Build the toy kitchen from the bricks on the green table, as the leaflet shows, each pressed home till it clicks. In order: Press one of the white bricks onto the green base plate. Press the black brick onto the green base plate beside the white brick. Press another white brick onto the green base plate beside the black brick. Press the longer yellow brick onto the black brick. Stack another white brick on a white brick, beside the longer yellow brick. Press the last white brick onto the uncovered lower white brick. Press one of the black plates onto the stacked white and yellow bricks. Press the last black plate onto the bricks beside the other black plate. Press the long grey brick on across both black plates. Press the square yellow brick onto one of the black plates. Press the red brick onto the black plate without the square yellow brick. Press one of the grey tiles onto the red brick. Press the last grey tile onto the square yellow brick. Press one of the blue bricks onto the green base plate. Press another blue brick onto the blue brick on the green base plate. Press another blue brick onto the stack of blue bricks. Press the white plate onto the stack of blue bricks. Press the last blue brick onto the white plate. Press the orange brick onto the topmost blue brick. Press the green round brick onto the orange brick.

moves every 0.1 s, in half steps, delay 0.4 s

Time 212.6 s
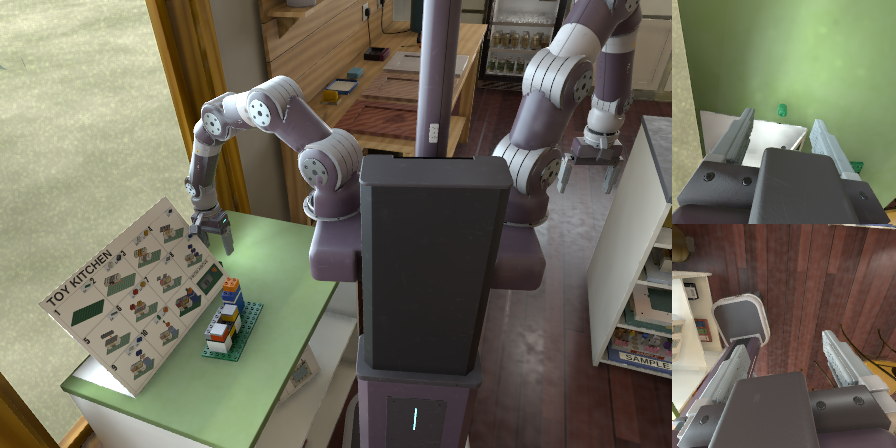C536 R641660492500600500599500488094e612544470 L398722521501600500593499463054e430607499

hold
L504476505
L507454510
L510432507498500499500
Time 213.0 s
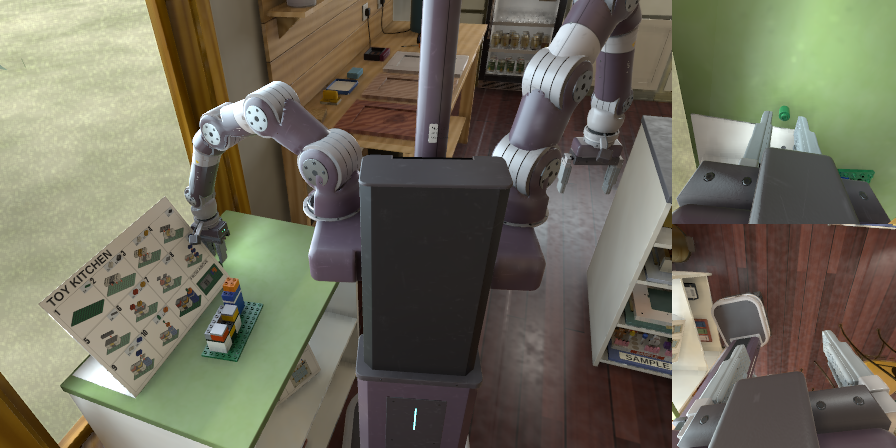C536 R641660492501600500599499488094e612544471 L397725519500600500593500463030e429609498

L509422502498500499540
L500440493500500500540
L492466487500500500540
L490486490501500498527
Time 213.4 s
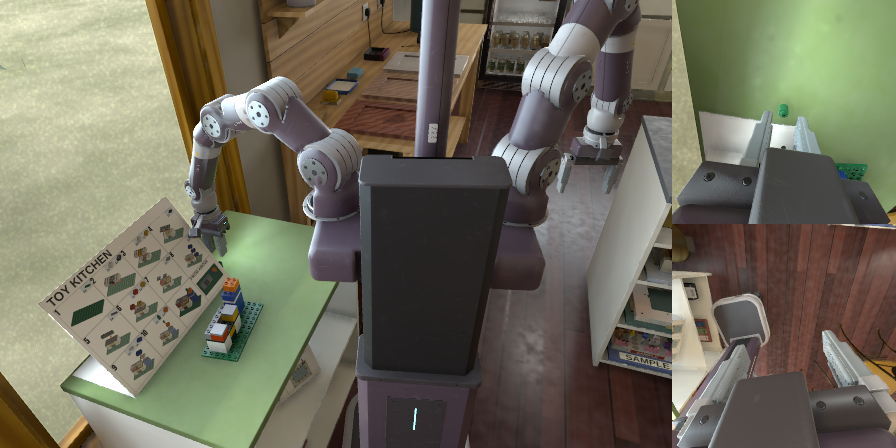C536 R641660492501600500599499488094e612544471 L398716521500600500593500463030e431601499

L495496496
hold
hold
hold
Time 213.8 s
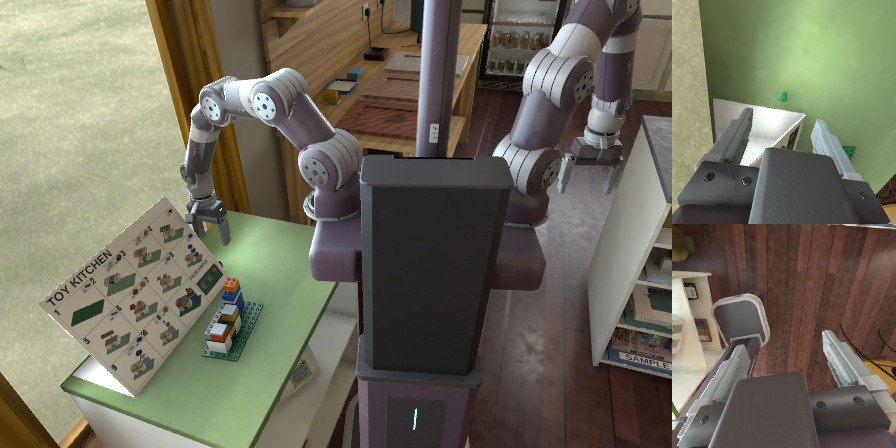C536 R641660492501600500599500488094e612544471 L397708519500600501593500463094e432594497

hold
L509510504499498502500
L516528509497498500500
L508554506
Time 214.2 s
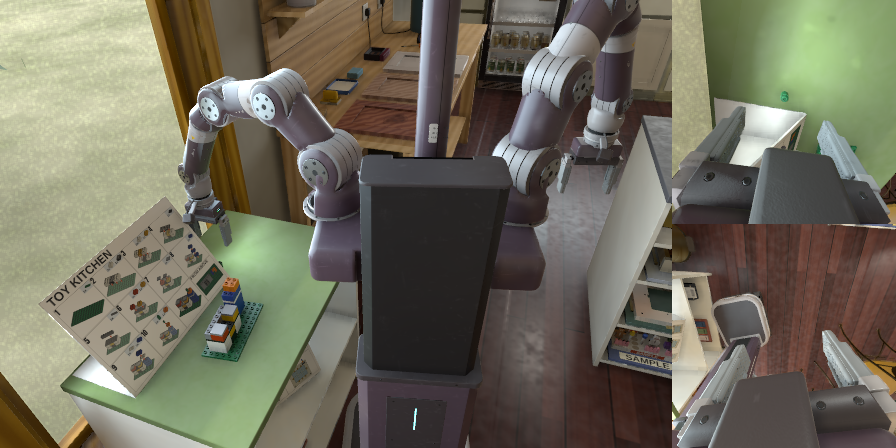C536 R641660492501600500599499488094e612544471 L397708520500600501593500463094e432594497

L496572499500500500460
L492564491502500501460
L490544490502500501460
L494522491
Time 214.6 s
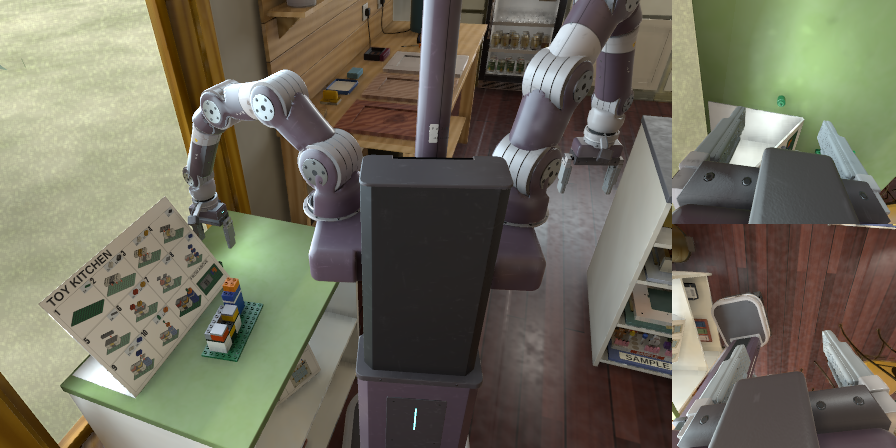C536 R641660492500600500599500488094e612544470 L399714521500600499593499464094e431600499

hold
L501496498500500500460
L501496498500500500476
L500498500
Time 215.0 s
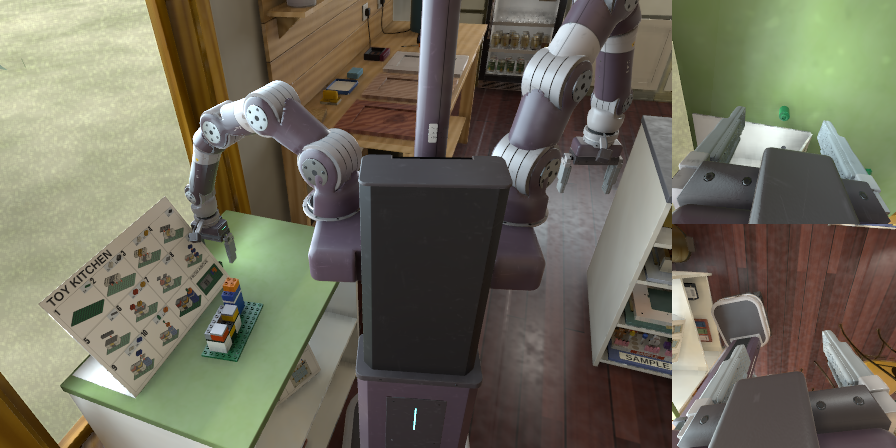C536 R641660492501600500599499488094e612544470 L397725519500600499593499464082e429609499

hold
hold
hold
L508480503
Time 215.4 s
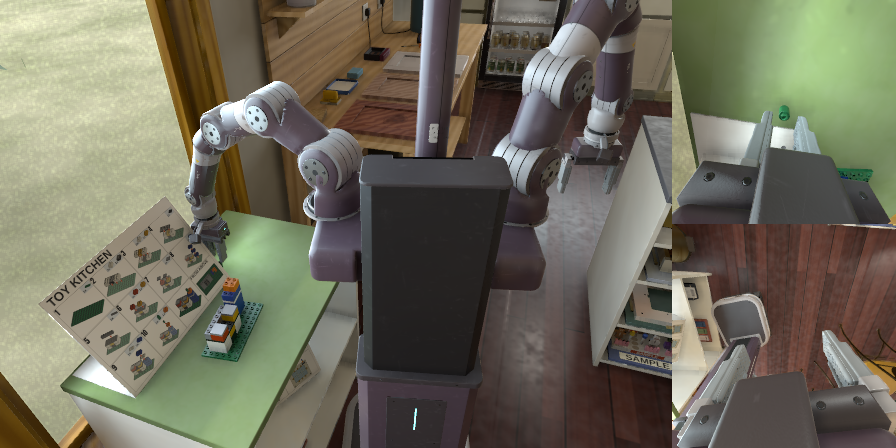C536 R641660492501600500599499488094e612544471 L397725519500600499593500464030e429609499

L511458508
L512436507
L509424502500500500540
L498438493500500500540
L487460488500500500540
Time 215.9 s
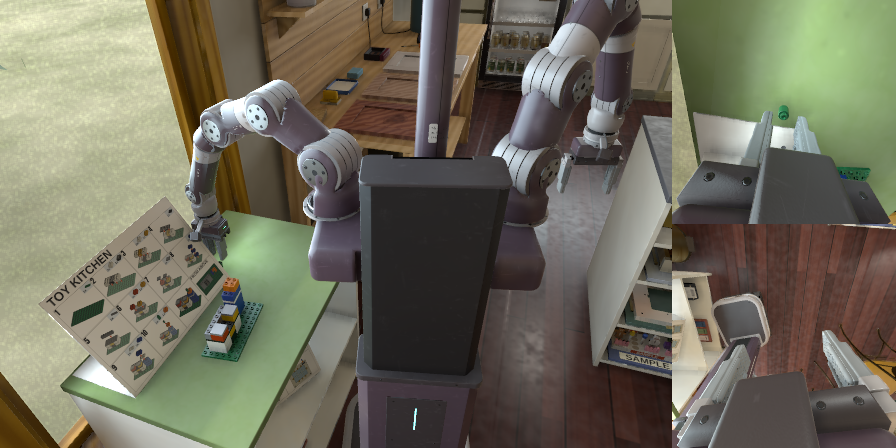C536 R641660492501600500599499488094e612544471 L398722520500600500593500464030e429608499

L490480490498500499525
hold
hold
hold
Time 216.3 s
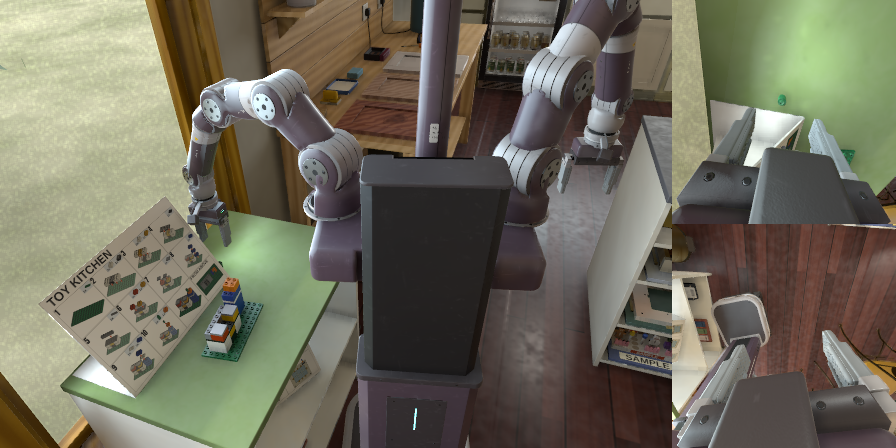C536 R641660492500600500599500488094e612544471 L398708520499600500593501464085e432594497

L504510508
L508528516503500500500
L504554511
L497572500502500501460
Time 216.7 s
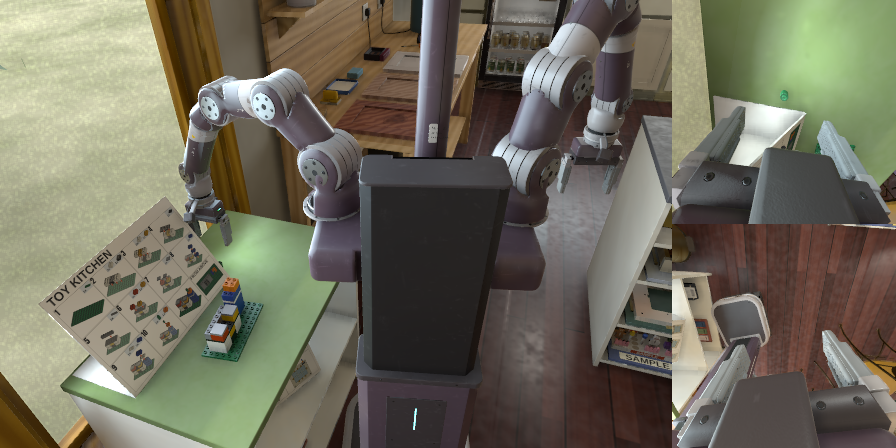C536 R641660492501600500599499488094e612544471 L397708519500600499593500464094e432594497

L496566489500502500460
L496546482500502500460
L497520488502500501475
L501504496
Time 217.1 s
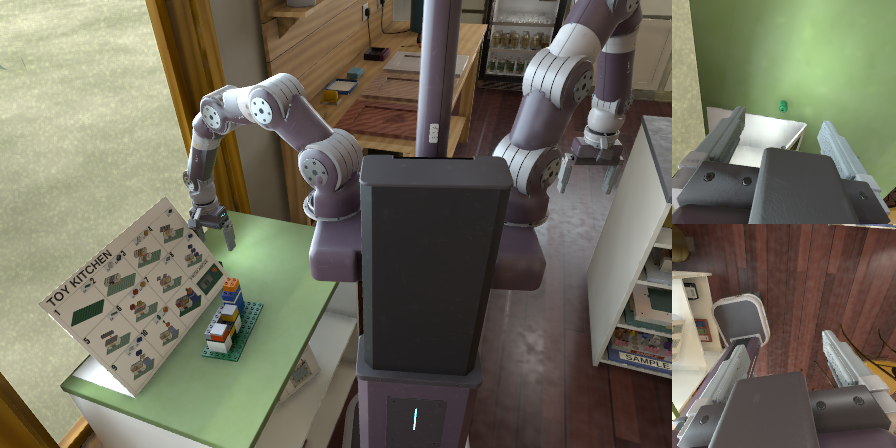C536 R641660492500600500599500488094e612544470 L398719522500600500593500464085e430604499

hold
hold
hold
hold
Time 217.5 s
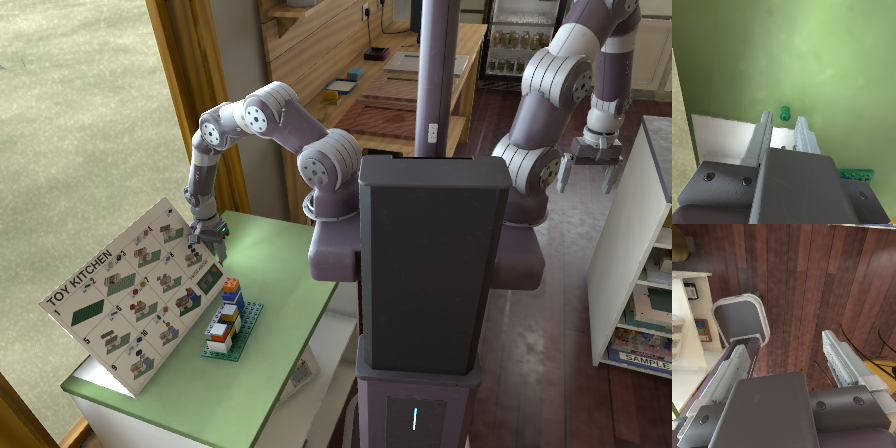C536 R641660492501600500599499488094e612544471 L397725519500600500593500464030e429609499

L508478503
L514454508499500502500
L511432508
L506422505500500500540
L496440495501500498540
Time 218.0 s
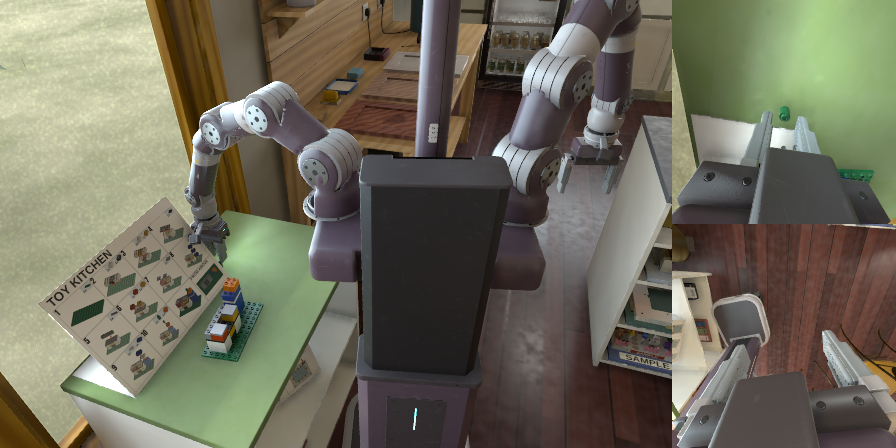C536 R641660492501600500599499488094e612544471 L398725520500600500593500464030e429607499

L488466486500500497540
L490484487500500497531
hold
hold
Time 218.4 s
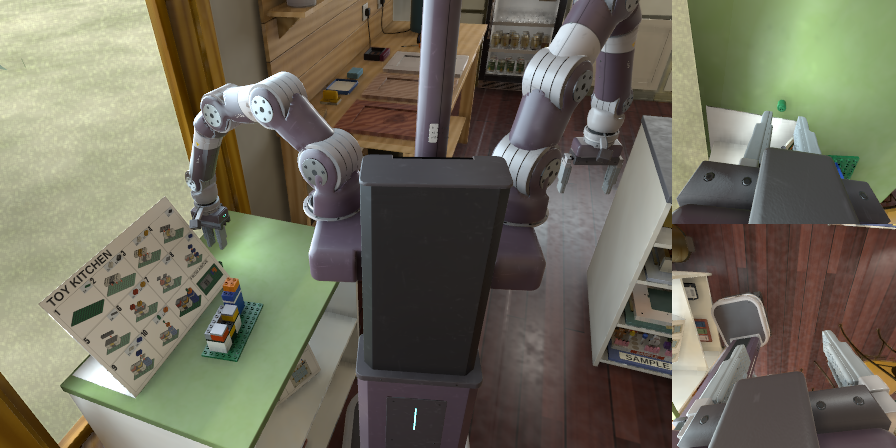C536 R641660492501600500599499488094e612544471 L399710521499600500593501464048e432595498

hold
hold
hold
L506512509499500502500
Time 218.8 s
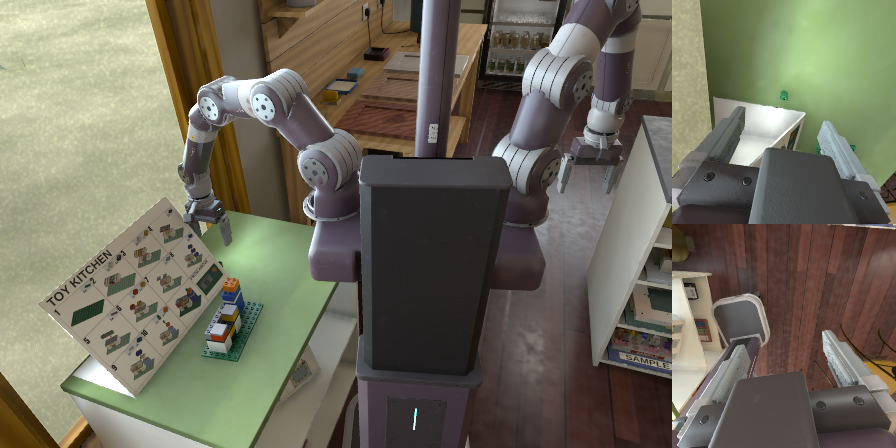C536 R641660492501600500599499488094e612544471 L397708519501600500593500464094e431594497

L511528516
L506554509
L500572500502500501460
L496564489502498501460
L492544484500500500460
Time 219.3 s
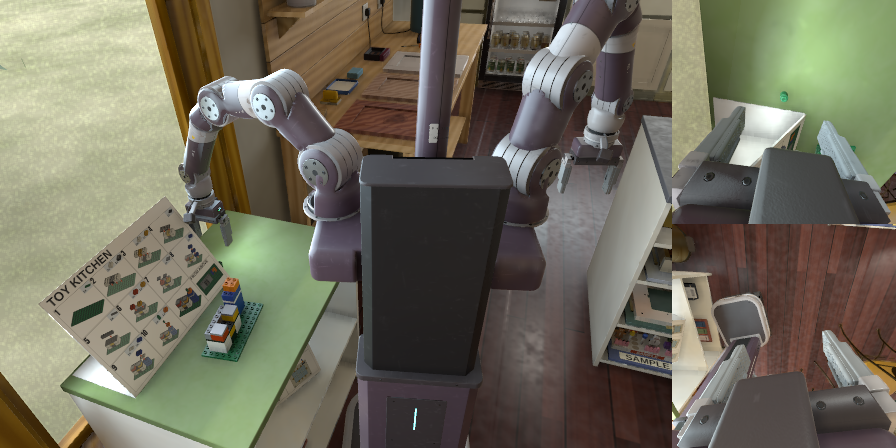C536 R641660492501600500599499488094e612544471 L398709520500600500593500464094e432595498

L495520486500500500476
hold
L502498497
hold
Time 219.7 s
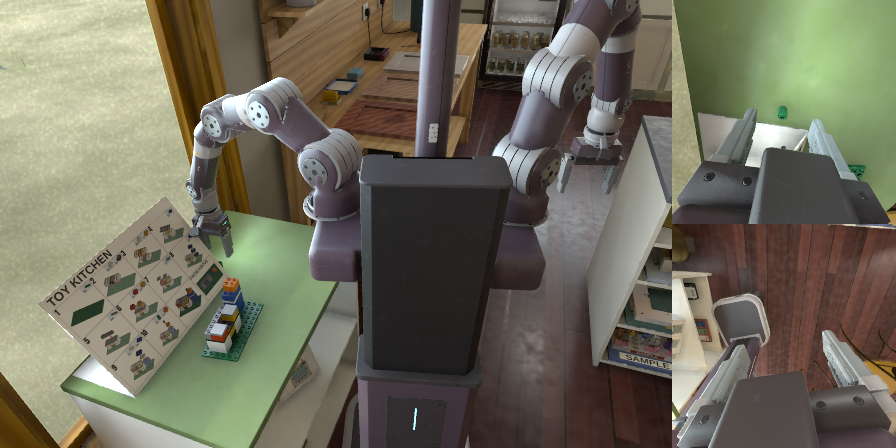C536 R641660492501600500599499488094e612544470 L398723520500600499593500464042e429608499

hold
hold
L504478505
L509454512
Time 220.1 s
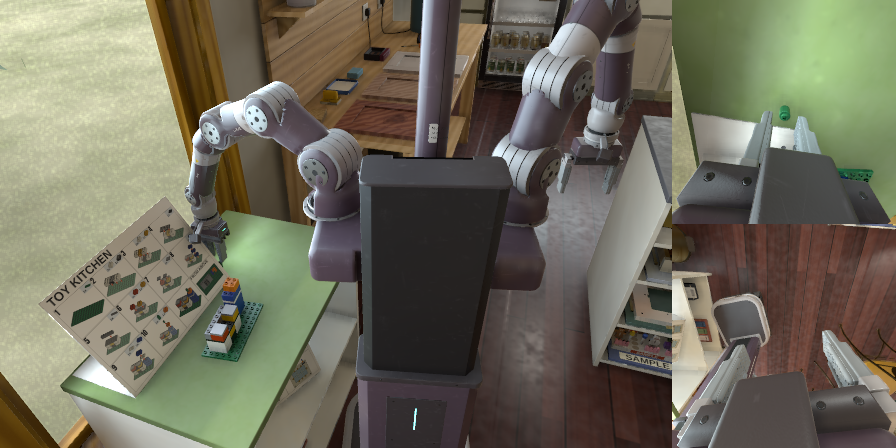C536 R641660492501600500599499488094e612544471 L397725519500600500593500464030e429609499

L508432509e520446497
Re497502498 L506422502500500500540
L498440493500500500540
L494466485498500499540
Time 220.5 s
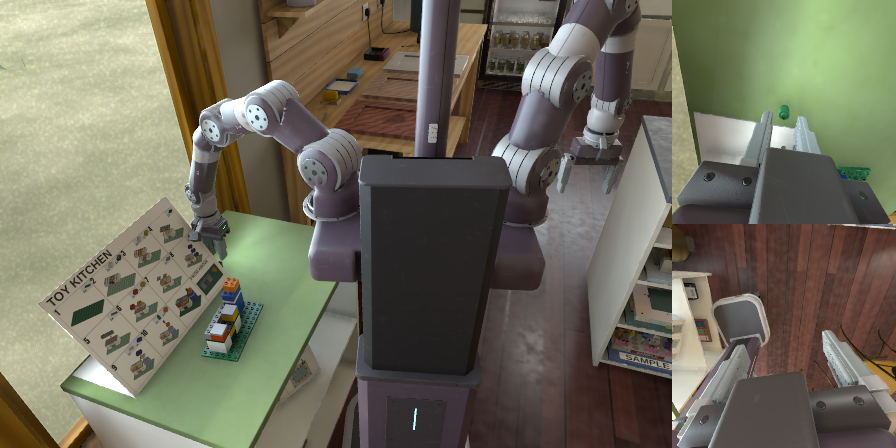C536 R641660492501600500599499488094e612544471 L398720521500600500593500464030e430604499

L493484490500500500524
L496496495
hold
hold
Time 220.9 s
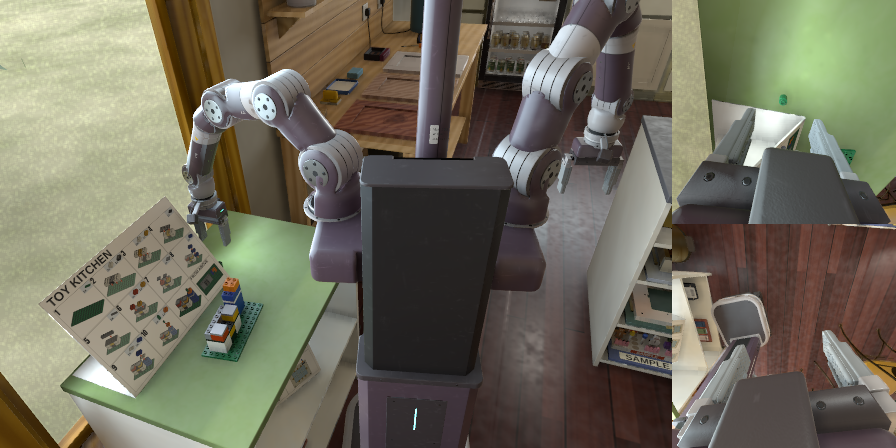C536 R641660492501600500599499488094e611544470 L398708520499600500593501465091e433595497

L506510509500500497500
L510526517
L506554509
L497572498502502501460
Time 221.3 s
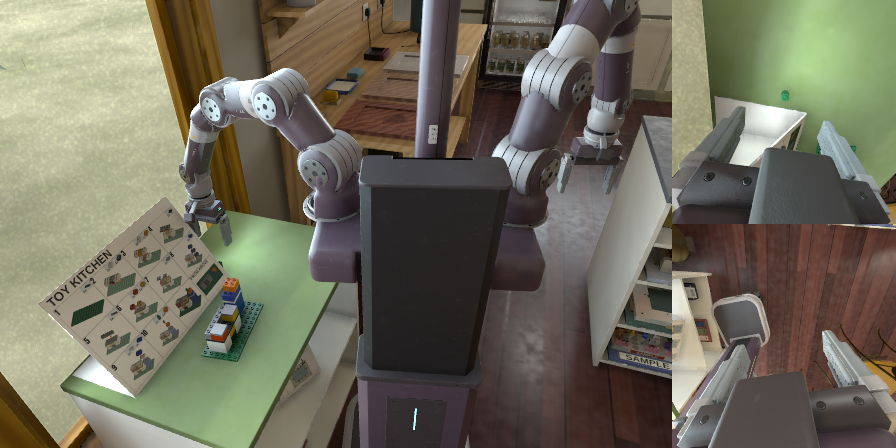C536 R641660492501600500599499488094e611544470 L397708519499600500593501465094e432594497

L496566489502502501460
L496546485502500501460
L498522489500500500472
L499504494
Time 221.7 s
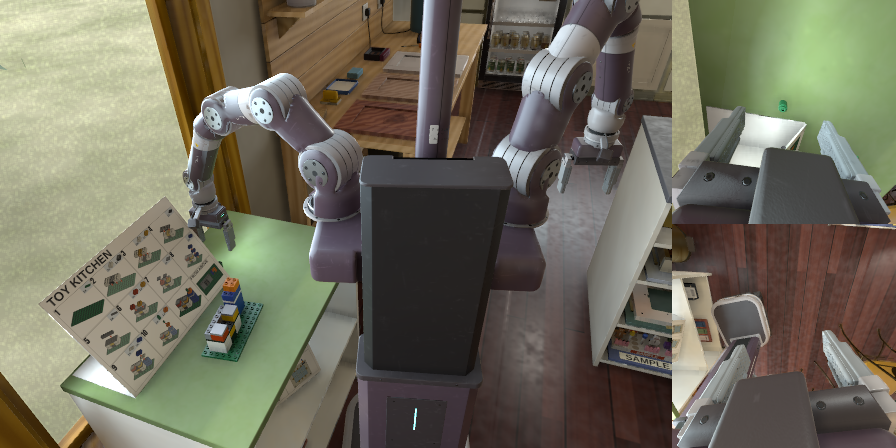C536 R641660492500600500599500488094e611544470 L398719521501600499593499464088e431604499

hold
hold
hold
L501498498
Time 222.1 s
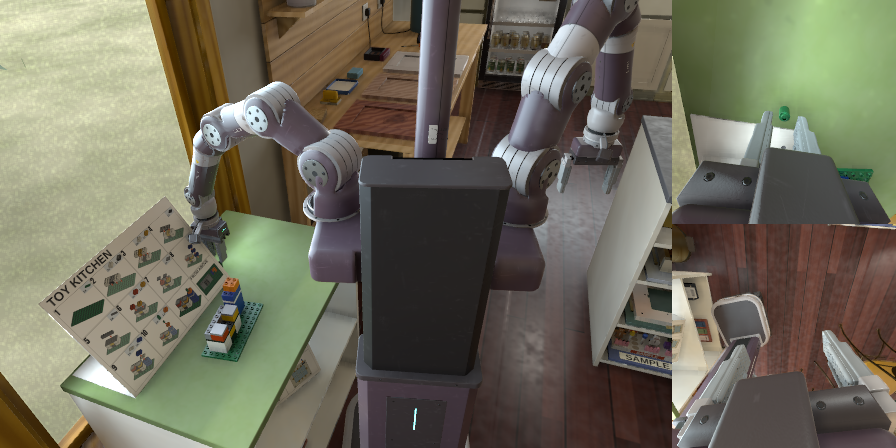C536 R641660492501600500599499488094e611544470 L397725519501600499593499464030e429610498

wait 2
L506478505502500501500
L513454510
L514434508
L508424503500500500540
L496438495500500500540
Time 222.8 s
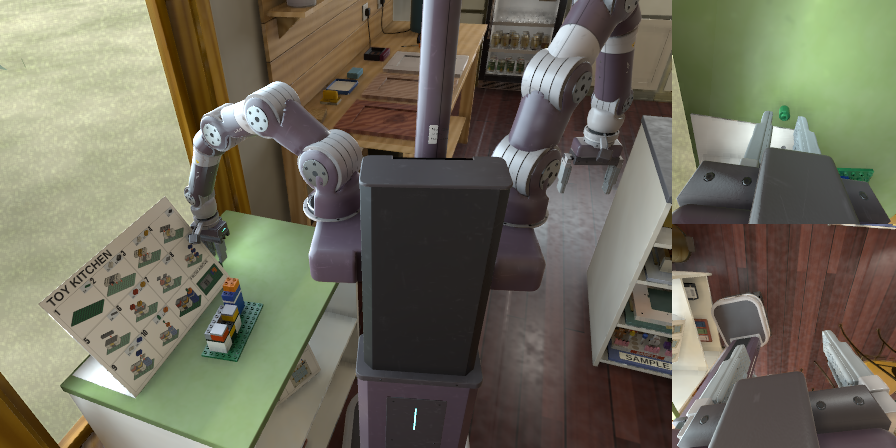C536 R641660492501600500599499488094e611544470 L397725519501600500593499464030e430608499

L488464486498500499540
L490484487500500497525
hold
hold
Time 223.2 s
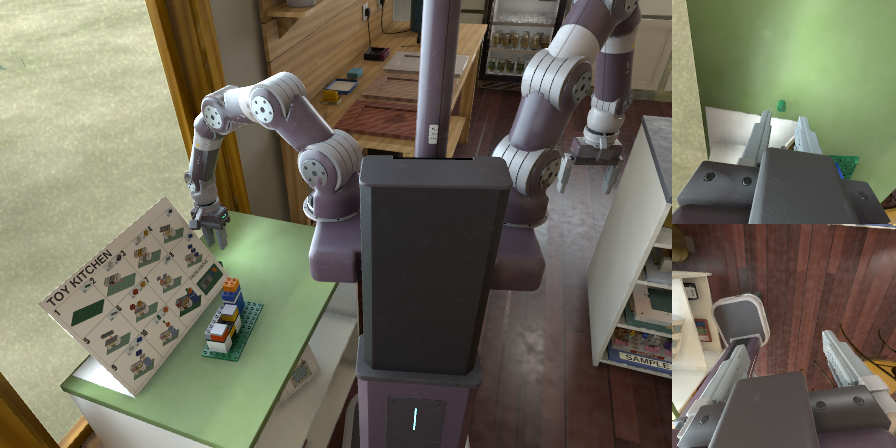C536 R641660492501600500599499488094e611544470 L399712521500600500593501464048e432598498

hold
hold
hold
L507512508499500502500
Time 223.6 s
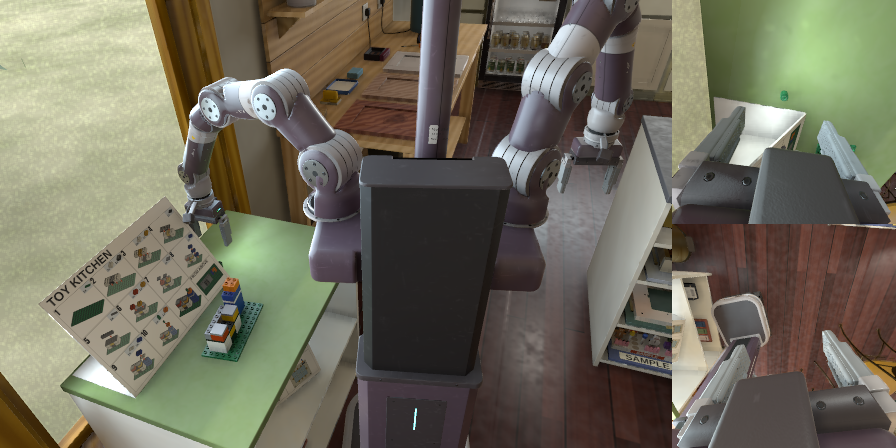C536 R641660492501600500599499488094e611544470 L397708519501600500593500464094e432594496

L511530516
L507554510500498500500
L500572500500498500460
L494564491500500500460
L492544484502500501460
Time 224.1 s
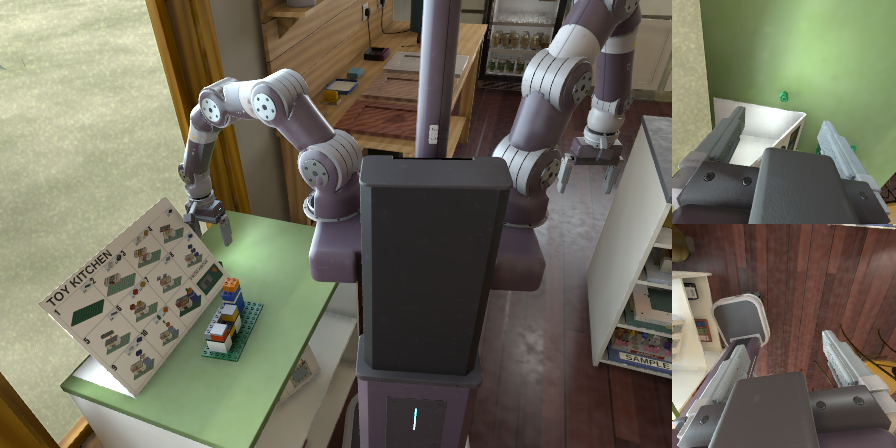C536 R641660492501600500599499488094e611544470 L398709520500600500593500463094e432595497

L495520486502500501475
hold
L501498498
hold
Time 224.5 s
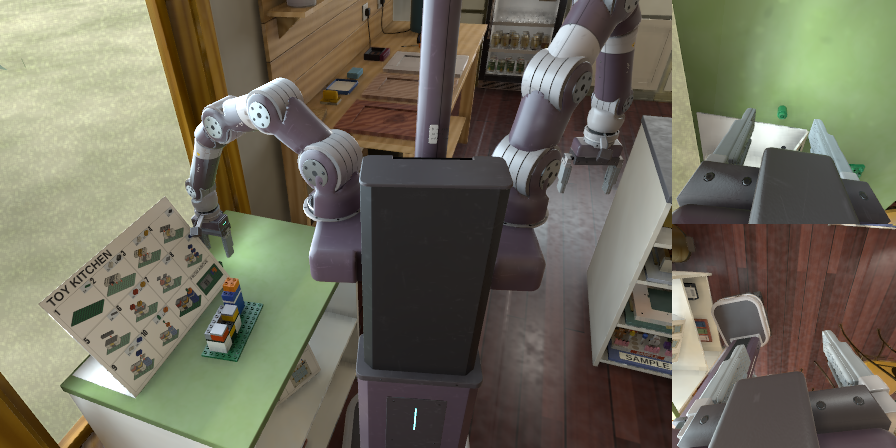C536 R641660492500600500599500488094e611544470 L398722521501600499593499464055e430607499

hold
hold
L508478503
L513456510
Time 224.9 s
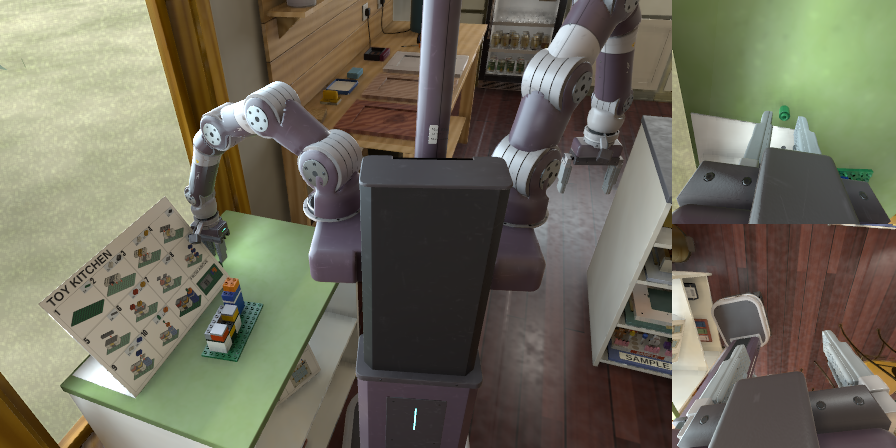C536 R641660492501600500599500488094e611544470 L397725519500600500593500464030e429609499

L511434508
L508422503500500500540
L496438495500500500540
L488464486498500499540
L488484489498500499528
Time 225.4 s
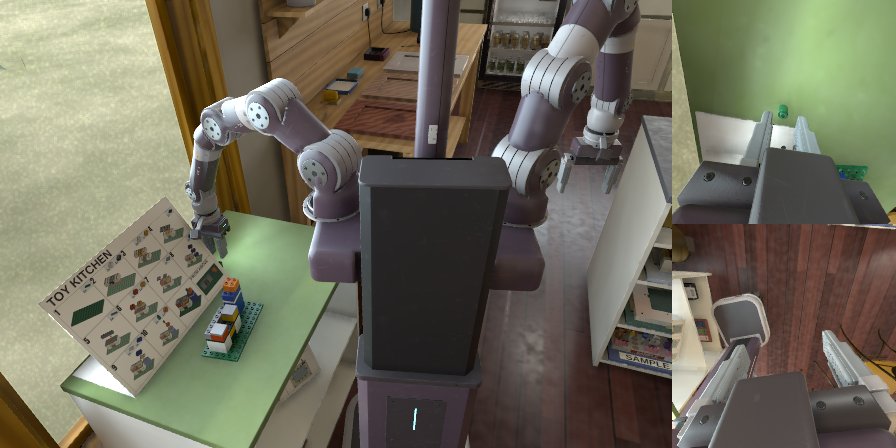C536 R641660492501600500599499488094e611544470 L399719521500600500593500464030e431601499

hold
L500498497
hold
hold
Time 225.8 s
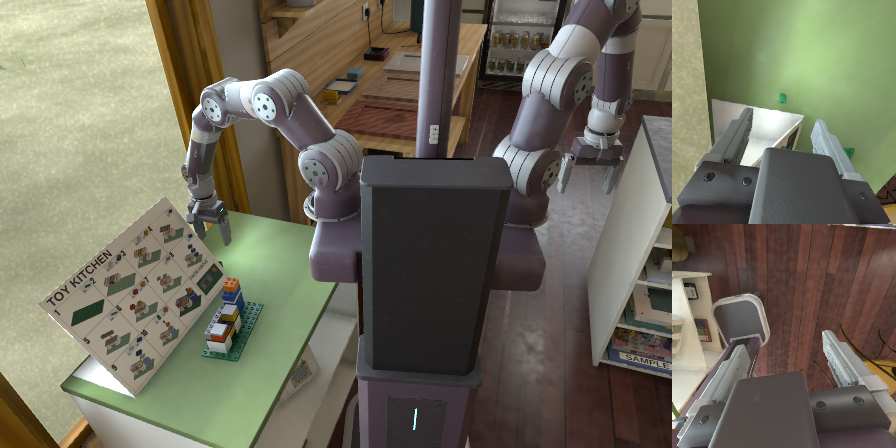C536 R641660492500600500599500488094e611544470 L398708520500600499593500464091e432594497

hold
hold
L507512508502500501500
L514530515
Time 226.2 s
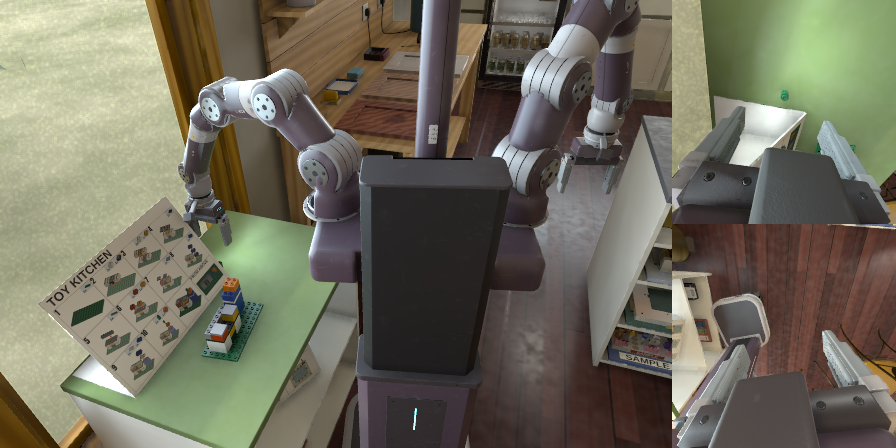C536 R641660492501600500599499488094e611544470 L397708519500600499593500464094e432594497

L509554512
L499572502501500498460
L493564490501500498460
L492544484502500501460
L494520488502500501469
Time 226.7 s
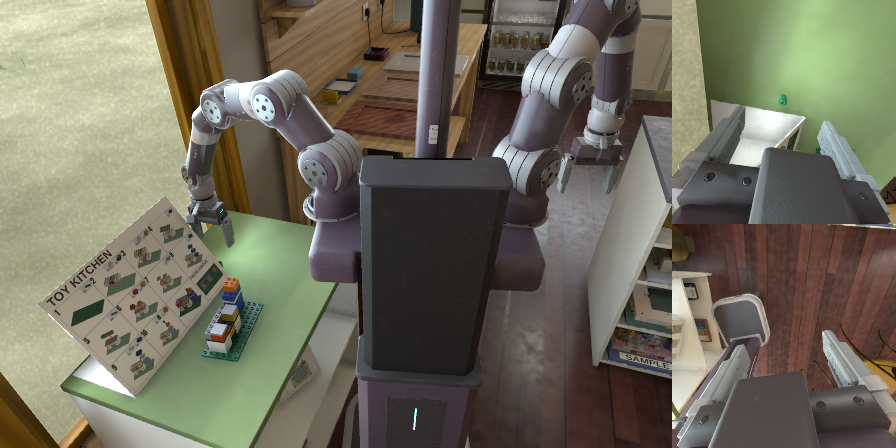C536 R641660492500600500599500488094e611544470 L399712521500600500593500464094e432600499

hold
L501498498
hold
hold
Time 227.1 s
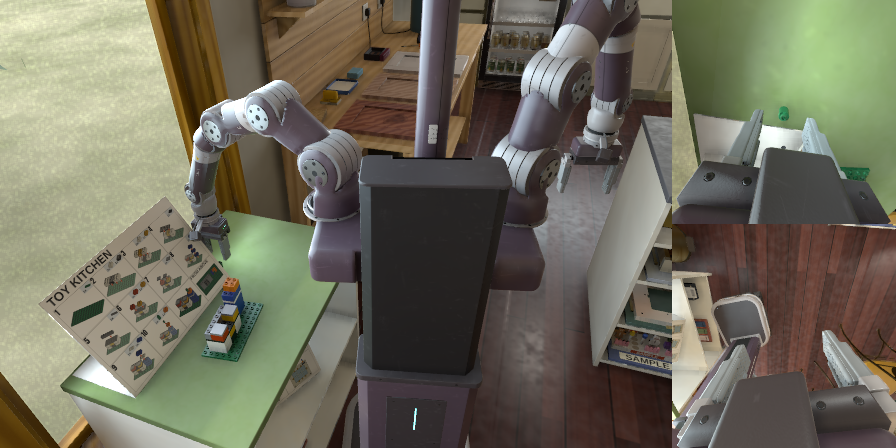C536 R641660492501600500599499488094e611544470 L397725520501600500593499464037e429609499

hold
L508478503
L514454508499500502500
L511432508
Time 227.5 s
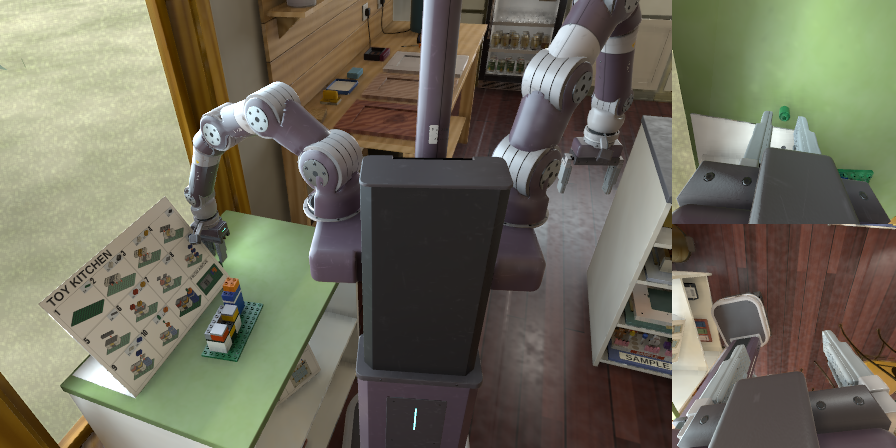C536 R641660492501600500599499488094e611544470 L397725520500600500593500464030e429609498

L506422505500500500540
L496438495501500498540
L488464486501500498540
L488484489500500500525
